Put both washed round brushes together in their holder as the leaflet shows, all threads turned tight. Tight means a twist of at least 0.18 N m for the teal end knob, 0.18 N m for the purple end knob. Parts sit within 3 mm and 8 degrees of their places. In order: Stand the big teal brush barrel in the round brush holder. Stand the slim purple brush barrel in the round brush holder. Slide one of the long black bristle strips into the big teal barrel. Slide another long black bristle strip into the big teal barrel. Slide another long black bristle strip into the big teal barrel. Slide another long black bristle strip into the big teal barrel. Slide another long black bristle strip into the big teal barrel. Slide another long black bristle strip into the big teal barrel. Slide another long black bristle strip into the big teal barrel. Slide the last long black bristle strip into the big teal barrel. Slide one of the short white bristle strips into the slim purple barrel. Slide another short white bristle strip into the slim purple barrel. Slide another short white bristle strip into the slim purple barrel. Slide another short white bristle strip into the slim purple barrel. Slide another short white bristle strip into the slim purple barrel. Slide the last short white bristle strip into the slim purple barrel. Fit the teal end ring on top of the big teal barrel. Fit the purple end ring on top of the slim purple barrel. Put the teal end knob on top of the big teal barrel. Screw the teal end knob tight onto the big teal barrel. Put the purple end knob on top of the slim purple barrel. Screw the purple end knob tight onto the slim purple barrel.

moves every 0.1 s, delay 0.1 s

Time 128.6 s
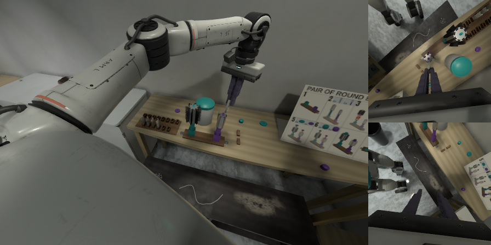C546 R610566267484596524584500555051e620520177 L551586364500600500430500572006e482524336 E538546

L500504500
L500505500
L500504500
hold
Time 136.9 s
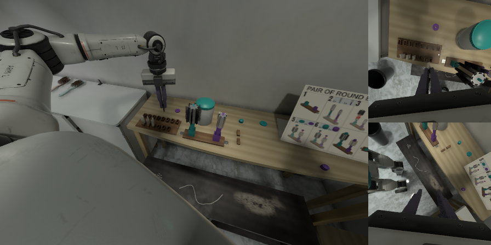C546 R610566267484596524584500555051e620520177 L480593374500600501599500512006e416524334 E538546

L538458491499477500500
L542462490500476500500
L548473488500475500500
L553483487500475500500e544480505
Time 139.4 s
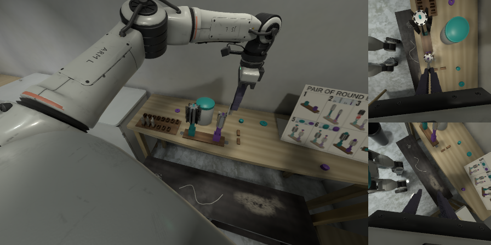C546 R610566267484596524584500555051e620520177 L554586356500600500530500595006e482516334 E538546

L500505500
L500505500
hold
hold
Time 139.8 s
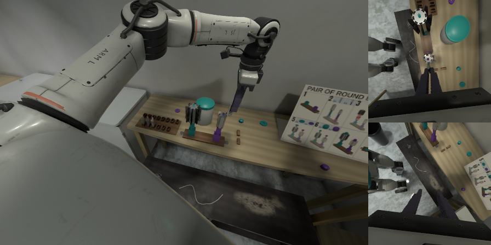C546 R610566267484596524584500555051e620520177 L553588355500600500530500595006e482516334 E538546

hold
L500508500
L500517500
L499524500
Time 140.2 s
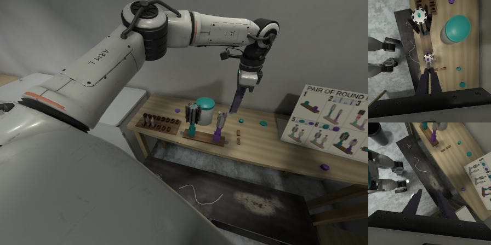C546 R610566267484596524584500555051e620520177 L554591356500600500530500595006e482518335 E538546

L500525500
L500522500
L500517500
L500513500
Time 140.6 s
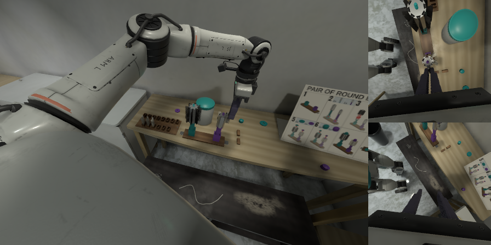C546 R610566267484596524584500555051e620520177 L553600355500600500530500595006e482522335 E538546

L500510500e502501500
L500506500
hold
hold
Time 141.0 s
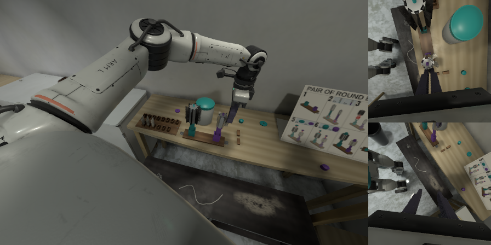C546 R610566267484596524584500555051e620521177 L553604356500600500530500595006e482523335 E538546

hold
L500501500500500500510
L500501500500500500509
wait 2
L500500500
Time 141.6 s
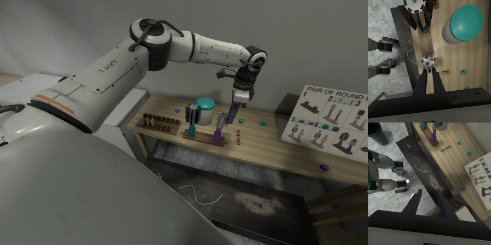C546 R610566267484596524584500555051e620521177 L553605356500600500530500595015e482523335 E538546

hold
L500493500
L500482500
L497470501500501500500
L492461502500503500500
